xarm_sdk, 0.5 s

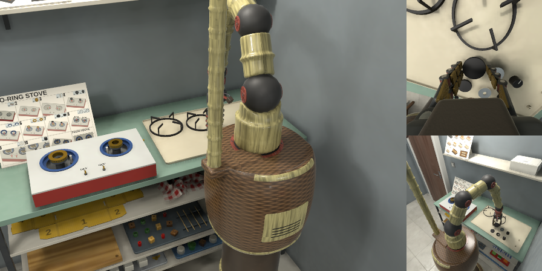R 548 -92 57, 0 0 -100, 42 -91 0, 62. Base. Camera -943 639 1079, 76 -34 -55, -40 -92 1
arm.set_servo_cartesian([548.3, -92.2, 57.1, -179.9, 0.1, 24.8])
arm.set_gripper_position(400)
base.move(0.0, 0.0, 0.0)

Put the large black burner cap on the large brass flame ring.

arm.set_servo_cartesian([546.5, -30.9, 120.3, -179.6, 0.1, 24.8])
arm.set_gripper_position(336)
base.move(0.1, 0.1, 0.0)
